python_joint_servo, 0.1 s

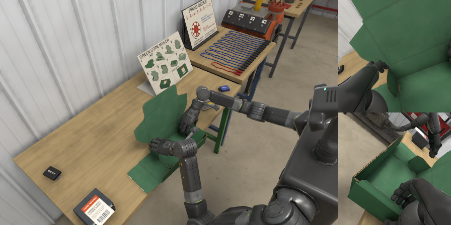R joints 61 22 -41 71 77 -86 -55, 559 -102 844, 1 -1 -100, 6 100 -1, 39, tips 15 21 125, 21 75 125, 4 75 126, -12 71 122, -28 71 109. L joints 41 13 -23 110 16 -97 37, 540 112 898, 7 -19 -98, -100 -6 -6, 96, tips 15 36 106, 21 -130 107, 4 -131 108, -13 -130 104, -30 -123 86. Torso joints 247. Base. Camera 152 605 1796, 43 -56 -71, -79 -61 0
right.servo_j([1.063, 0.378, -0.719, 1.238, 1.343, -1.497, -0.955])
right.gripper.move(0.039)
right.move_thumb(0.015, 0.021, 0.125)
right.move_index(0.021, 0.075, 0.125)
right.move_middle(0.004, 0.075, 0.126)
right.move_ring(-0.012, 0.071, 0.122)
right.move_little(-0.028, 0.071, 0.109)
left.servo_j([0.714, 0.227, -0.406, 1.922, 0.282, -1.689, 0.643])
left.gripper.move(0.096)
left.move_thumb(0.015, 0.036, 0.106)
left.move_index(0.021, -0.130, 0.107)
left.move_middle(0.004, -0.131, 0.108)
left.move_ring(-0.013, -0.130, 0.104)
left.move_little(-0.030, -0.123, 0.086)
torso.move(0.247)
base.move(0.000, 0.000, 0.000)

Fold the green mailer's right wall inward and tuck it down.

right.servo_j([1.061, 0.378, -0.719, 1.237, 1.343, -1.496, -0.956])
right.gripper.move(0.038)
right.move_thumb(0.015, 0.021, 0.124)
right.move_middle(0.004, 0.074, 0.126)
right.move_little(-0.028, 0.072, 0.109)
left.servo_j([0.792, 0.216, -0.535, 1.850, 0.206, -1.765, 0.865])
left.move_thumb(0.015, 0.036, 0.107)
left.move_index(0.021, -0.130, 0.108)
left.move_ring(-0.013, -0.130, 0.105)
left.move_little(-0.031, -0.125, 0.083)
